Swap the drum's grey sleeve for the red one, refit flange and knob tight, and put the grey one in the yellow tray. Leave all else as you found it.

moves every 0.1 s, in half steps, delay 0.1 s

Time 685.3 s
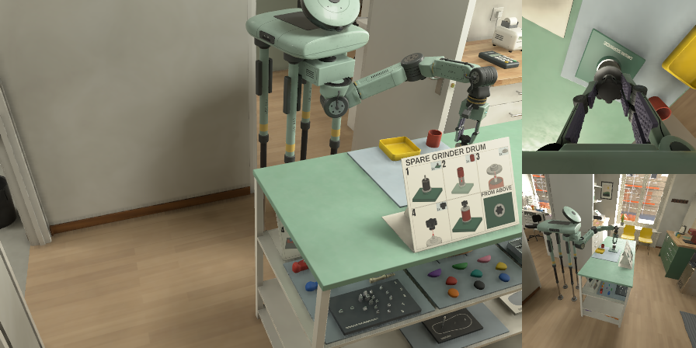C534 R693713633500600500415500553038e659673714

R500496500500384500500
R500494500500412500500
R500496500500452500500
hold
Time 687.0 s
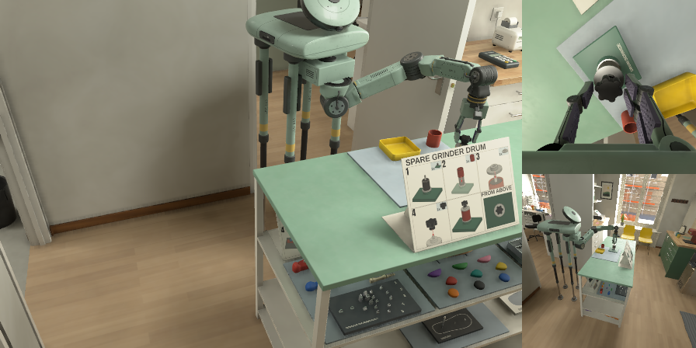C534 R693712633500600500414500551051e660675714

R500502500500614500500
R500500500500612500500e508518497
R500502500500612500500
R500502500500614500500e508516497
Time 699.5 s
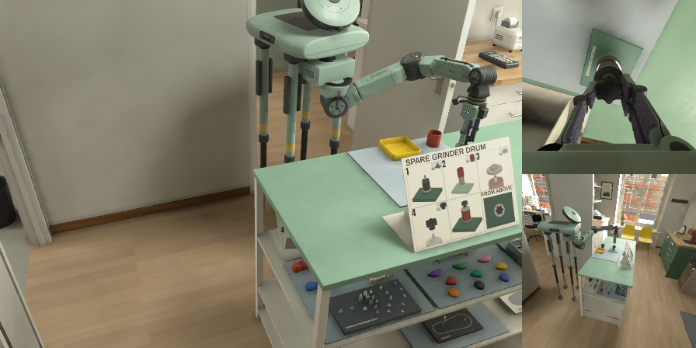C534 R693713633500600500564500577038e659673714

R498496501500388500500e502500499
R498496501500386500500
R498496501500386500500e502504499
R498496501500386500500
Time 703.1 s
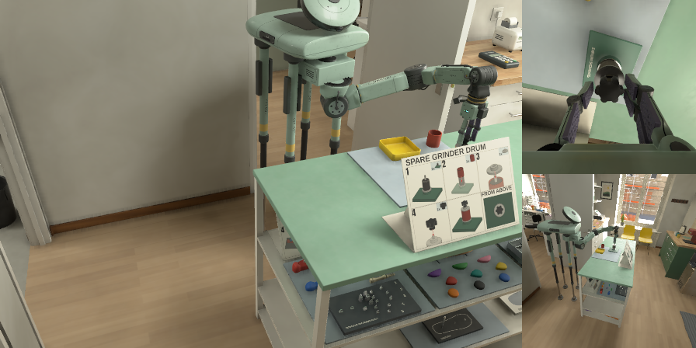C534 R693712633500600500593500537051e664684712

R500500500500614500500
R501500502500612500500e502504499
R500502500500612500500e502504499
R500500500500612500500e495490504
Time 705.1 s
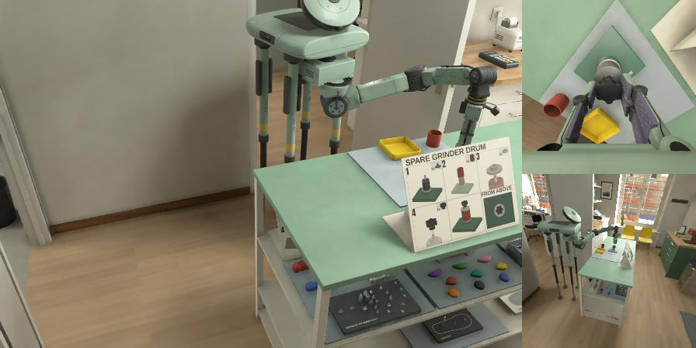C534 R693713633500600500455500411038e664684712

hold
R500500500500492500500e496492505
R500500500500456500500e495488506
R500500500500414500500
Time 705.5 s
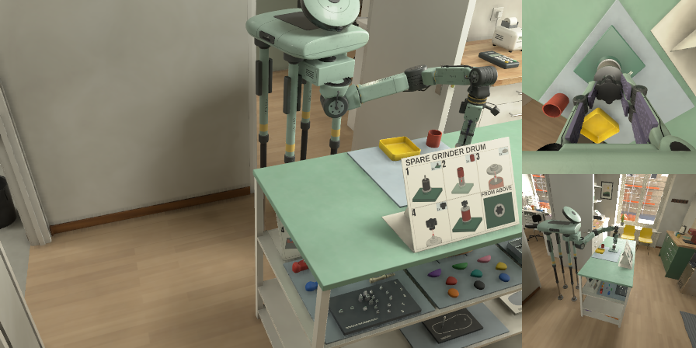C534 R693713633500600500467500406038e664683712

R500498500500394500500e495486504
R500498500500388500500
R500498500500386500500e492480506
R500498500500386500500
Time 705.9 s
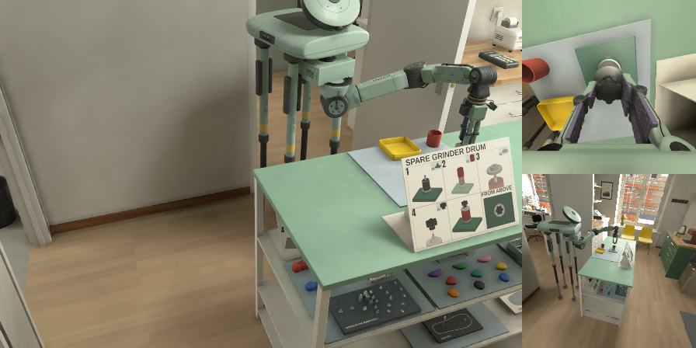C534 R693713633500600500533500406038e663680713

R500498500500388500500e491478504
R500498500500388500500
R500498500500390500500e490478503
R500498500500388500500
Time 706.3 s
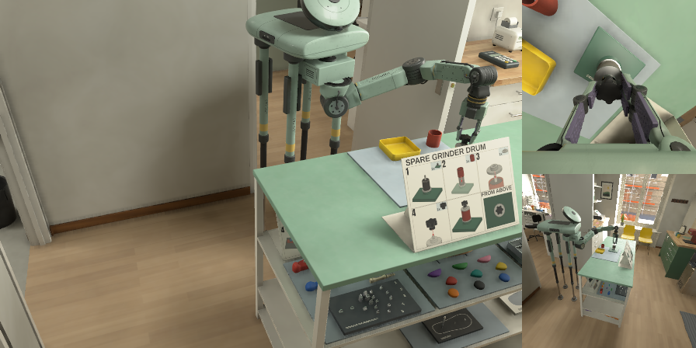C534 R693712633500600500591500458038e661676713

R500498500500386500500e487476502
R500496500500388500500
R500496500500388500500e498496501
R500496500500386500500
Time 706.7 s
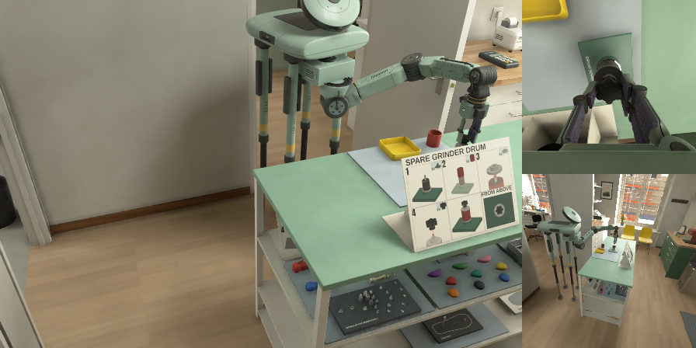C534 R693712633500600500593500536038e659673714

R500496500500384500500e502502499
R500496500500388500500
R500496500500390500500
R500496500500386500500e502504499
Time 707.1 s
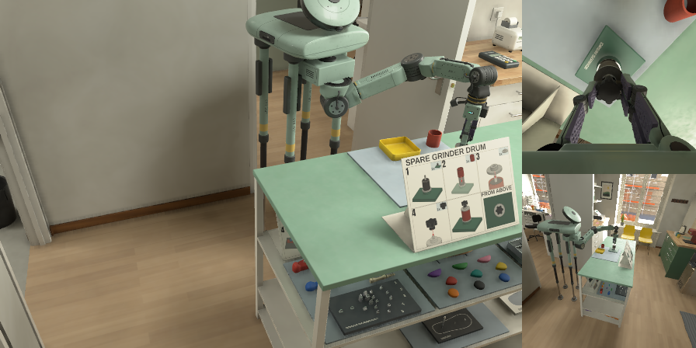C534 R693712633500600500529500596038e659673714

R500496500500386500500
R500496500500386500500
R500496500500386500500e499498498
R500494500500386500500
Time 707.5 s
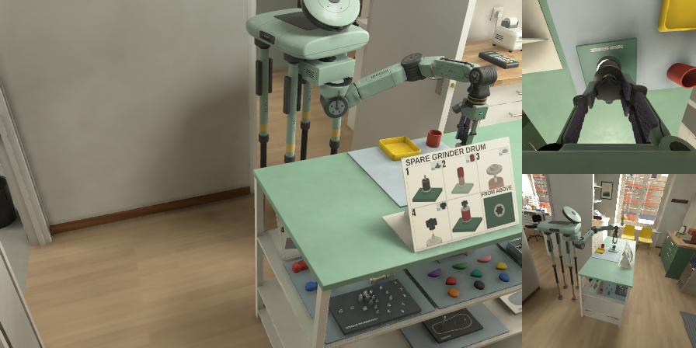C534 R693712633500600500450500587038e659673714

R500494500500388500500
R500494500500388500500e500502500
R498496501500386500500
R500502500500392500500
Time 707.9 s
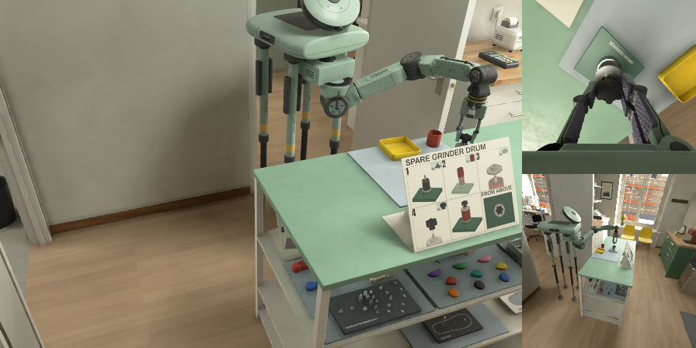C534 R693711633500600500406500534038e659673713

R500500500500434500500
R500500500500474500500
hold
hold
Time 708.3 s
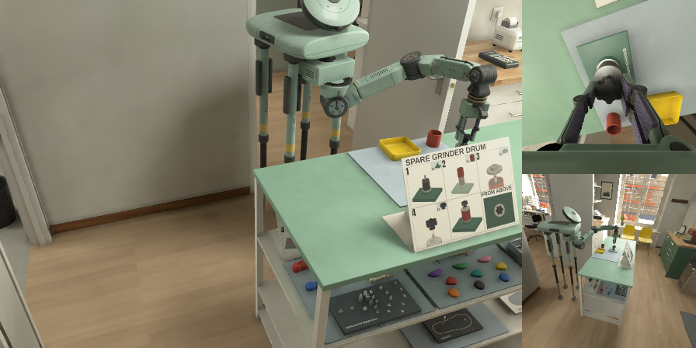C534 R693712633500600500400500494038e659672713

R500488500
R494478499500502500500
R471480491500514500500e492484499
R444494482500528500500
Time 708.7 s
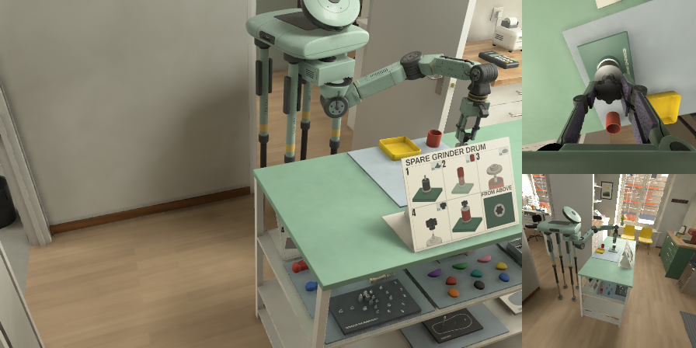C534 R692709632500600500400500495038e658670713

R420516472500534500500
R410540469500534500500
R409562468500534500500e510518500
R416574470501534502500e511522494
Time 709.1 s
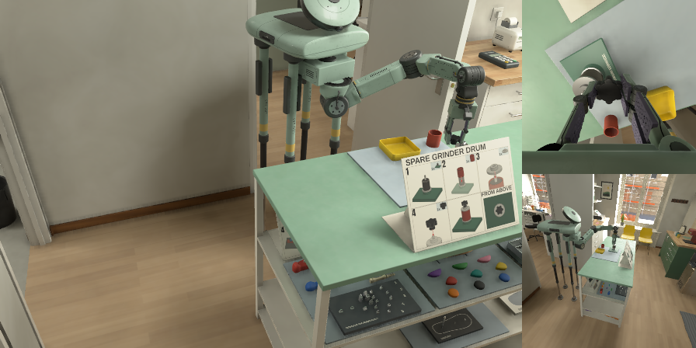C534 R674716626501600500402501522038e659672713

R431588477500534503500e515532494
R443600480500536503500
R463598487498534501500
R478592494498532501500
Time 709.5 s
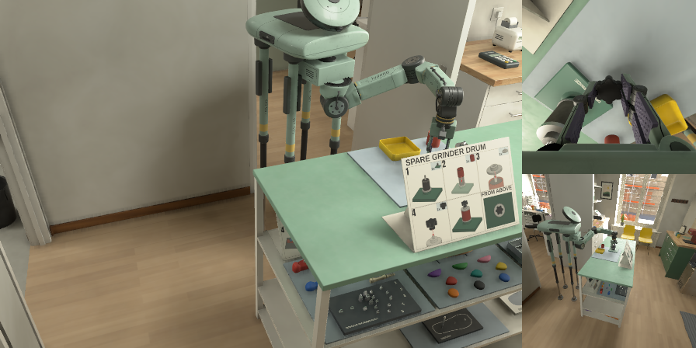C534 R662735622500600500411500545038e662680712

R492566499498520501500
R497540500500508500500e506514501
R500516500
R500504500
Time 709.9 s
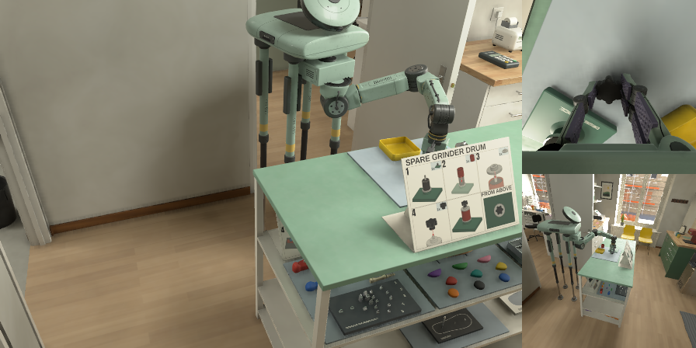C534 R661745621500600500415500553038e664684712

hold
hold
R500500500500500500513
hold
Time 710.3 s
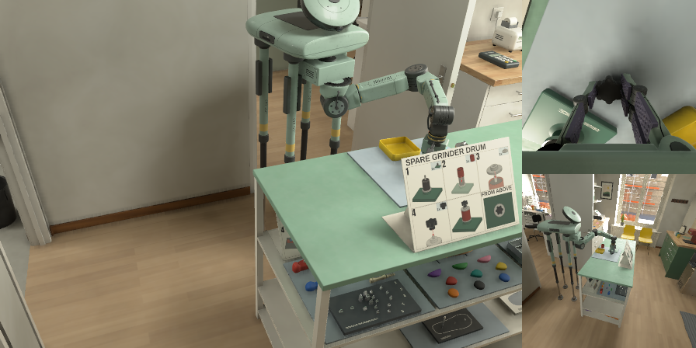C534 R661745621500600500415500553039e664684712

hold
R500500500
hold
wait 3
R500470500
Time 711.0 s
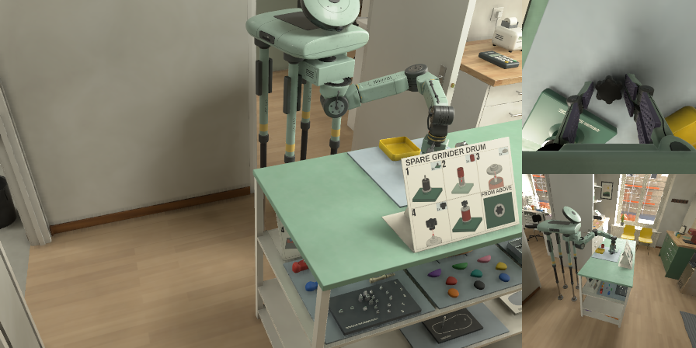C534 R661745621500600500415500553051e664684712

R503438500500500500495
R507412502
R514406505e483460500
R532404509e482460503
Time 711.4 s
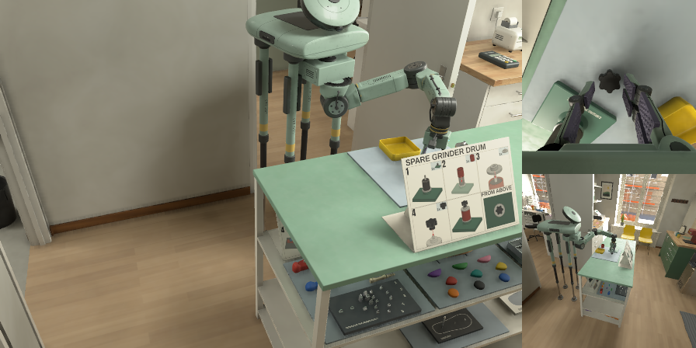C534 R662729622500600500415500553046e662678712

R549410516e485468503
R567424523e490478503
R579438526e492484503
R589456529e497494502
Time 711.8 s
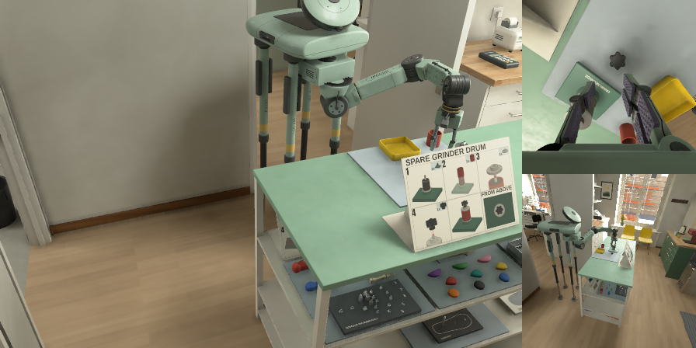C534 R675713626500600500415500553046e659673713

R593470531
R584492530
R567512523
R540540513e509516508
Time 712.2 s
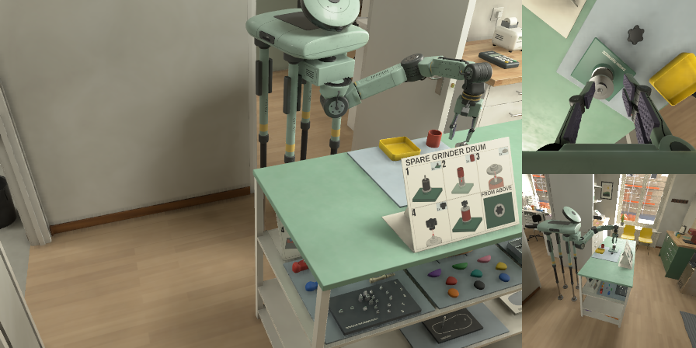C534 R690709632500600500415500553046e660675713

R514554502
R503542500
hold
hold
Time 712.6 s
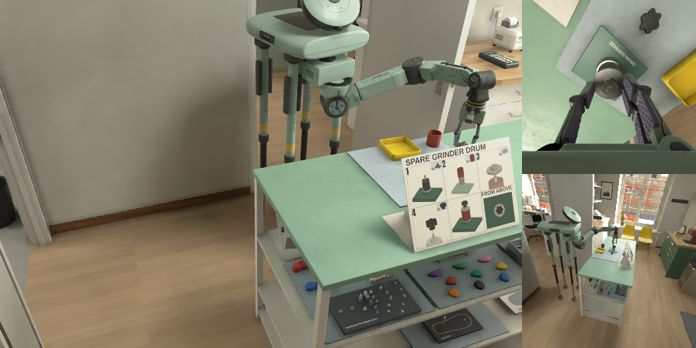C534 R693717633500600500415500553046e662678715

hold
R499500498500500500468
hold
hold
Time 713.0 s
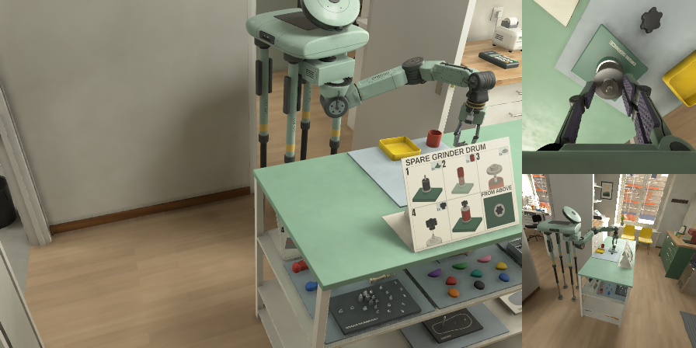C534 R693717633500600500415500553038e662678715

hold
hold
hold
hold
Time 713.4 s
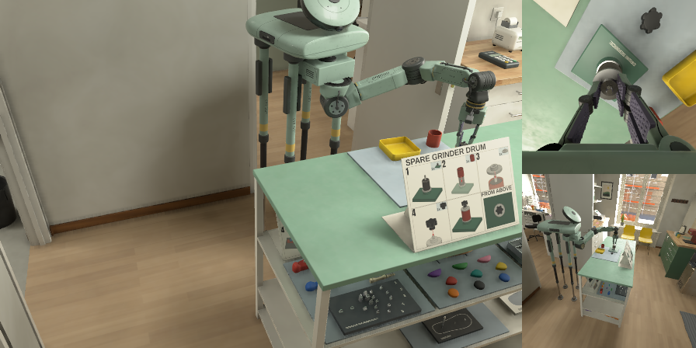C534 R693717633500600500415500553026e662678715

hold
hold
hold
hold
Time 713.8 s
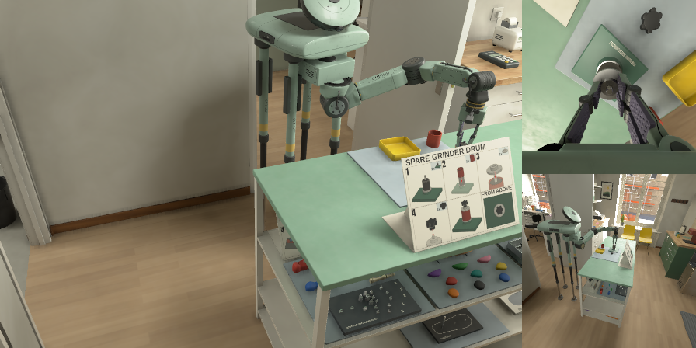C534 R693717633500600500415500553026e662678715

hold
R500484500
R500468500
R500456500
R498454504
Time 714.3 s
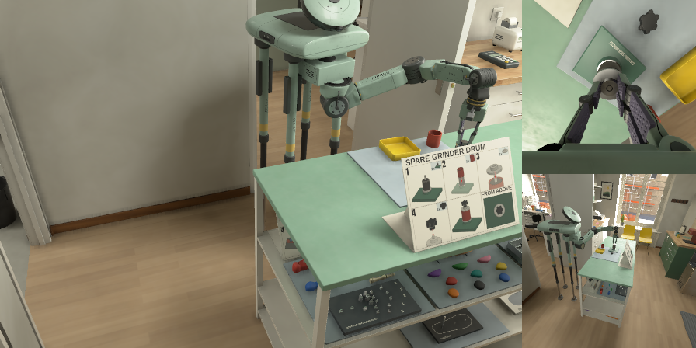C534 R693712632500600500415500553027e661676713

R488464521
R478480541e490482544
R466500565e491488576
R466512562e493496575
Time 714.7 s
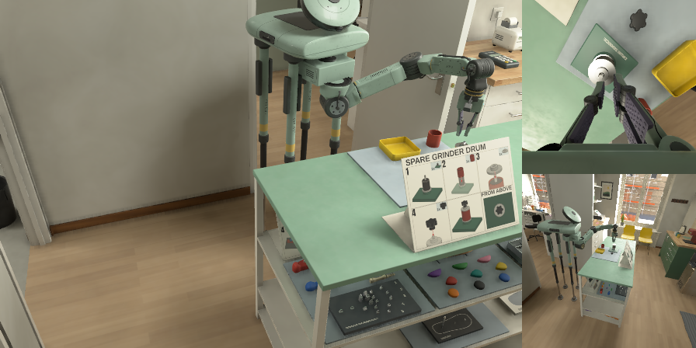C534 R688708642501600500415501553014e659673721

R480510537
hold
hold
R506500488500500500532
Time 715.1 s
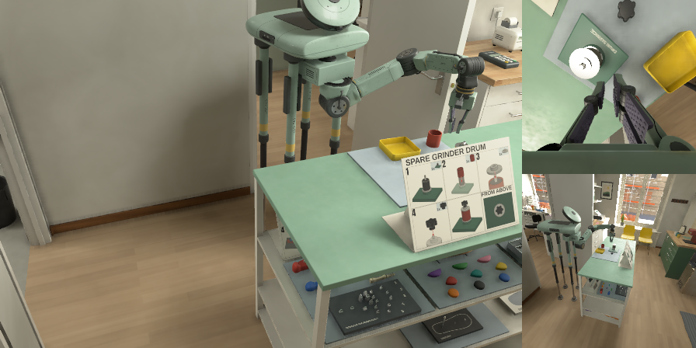C534 R687709645501600500415501553014e658673727

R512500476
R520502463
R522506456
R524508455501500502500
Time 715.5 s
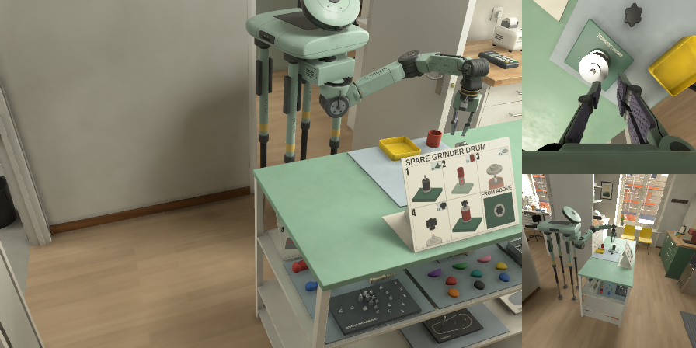C534 R691709637500600500415500553040e660674719

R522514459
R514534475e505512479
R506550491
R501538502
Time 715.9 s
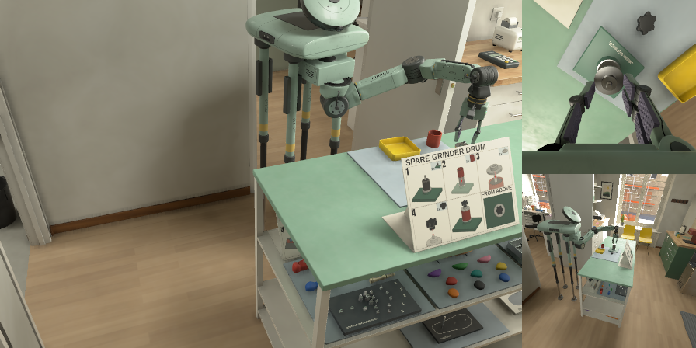C534 R693715632500600501415499553046e661677713

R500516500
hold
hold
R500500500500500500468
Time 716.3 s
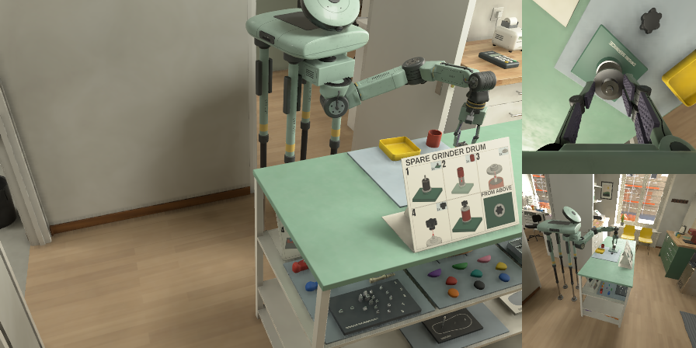C534 R693717632500600500415500553046e662678714

hold
hold
hold
hold
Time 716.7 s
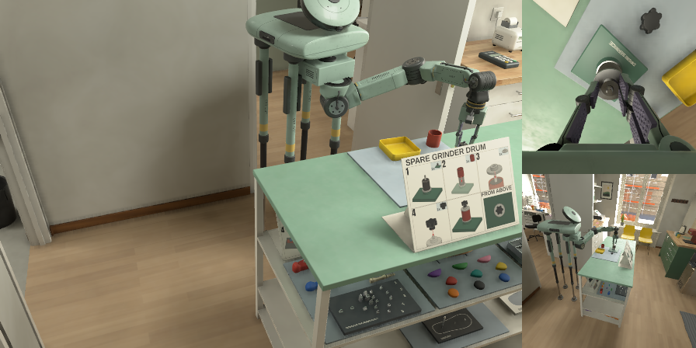C534 R693717632500600500415500553026e662678714

hold
hold
hold
hold
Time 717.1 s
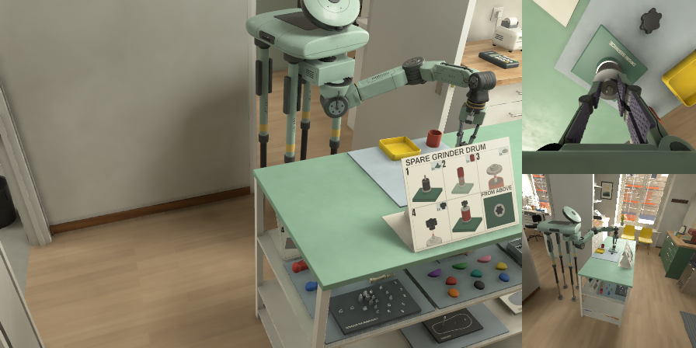C534 R693717632500600500415500553026e662678714

hold
R500482500
R500462500
R498446501
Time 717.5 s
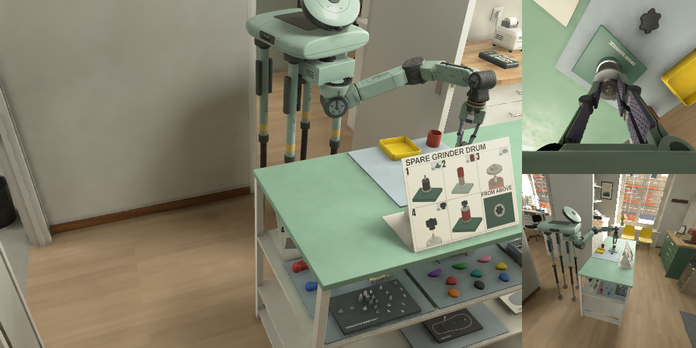C534 R693714632500600500415500553026e661676713

R496446505
R486466525e491478524
R471490551e492484560
R460520577e494498596
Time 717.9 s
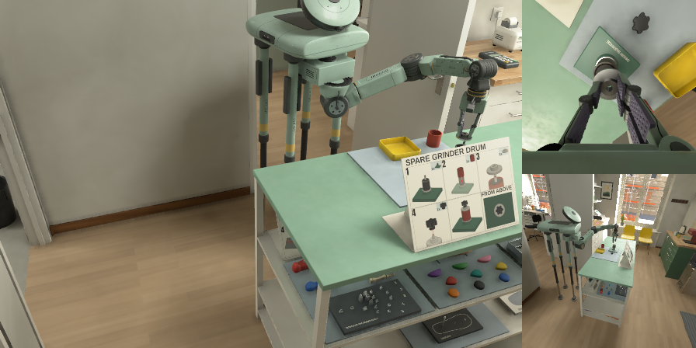C534 R689707640501600500415501553025e659672718

R455542588e494514606
R456564585e493524605
R458578578e491532596
R464590566e493540582
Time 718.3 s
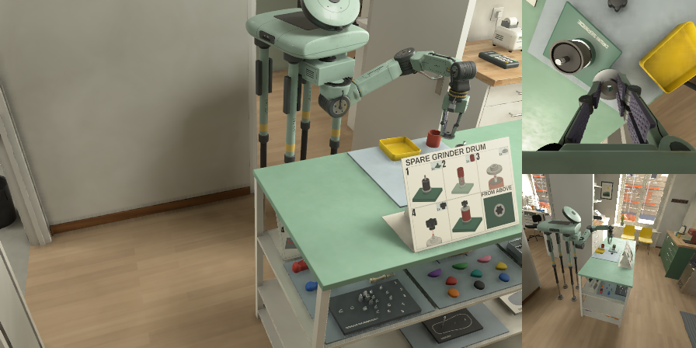C534 R681719655501600500415501553025e657677740

R471598551e496544565
R481600534e500544544
R490592520e505542526
R496566508e505530514
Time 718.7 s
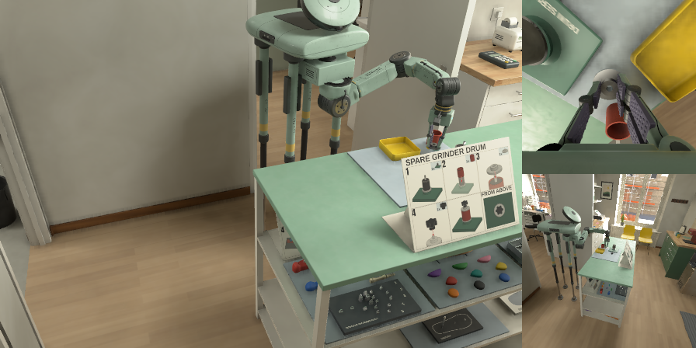C534 R677739662500600500415500553025e657685750

R498540501
R500514500
R500506500
hold
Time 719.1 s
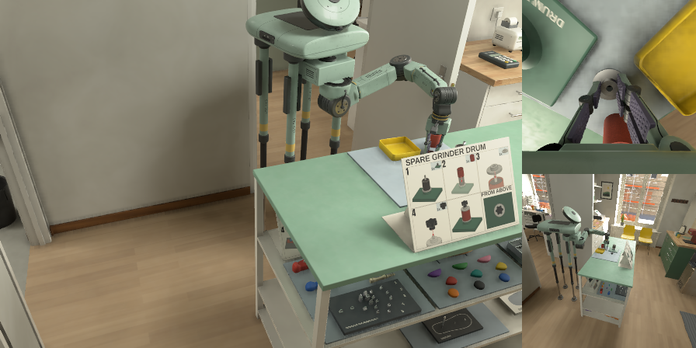C534 R677744663500600500415500553025e658688751

hold
R500502500499500498513
hold
R500502500500500500500
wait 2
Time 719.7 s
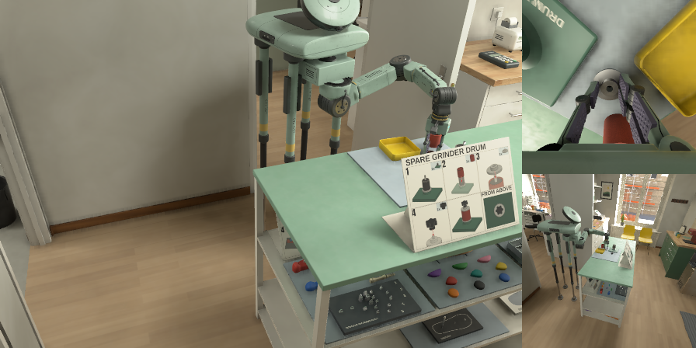C534 R677745663500600500415500553039e658688751

hold
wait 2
R500486500
R500472500
R500456500
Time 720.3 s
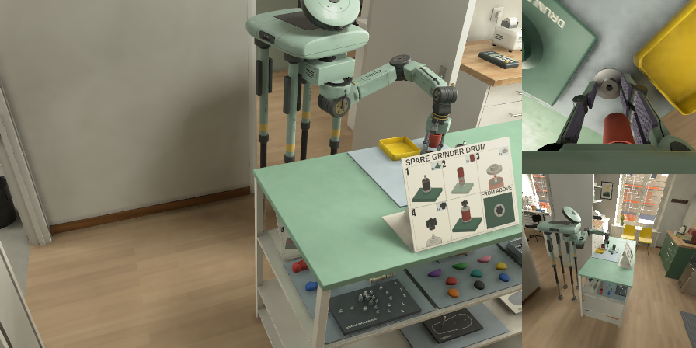C534 R677741663500600500415500553039e657687751

R500446500500500500533
R504428495e492464486
R508412487e492456476
R516406471e498456457
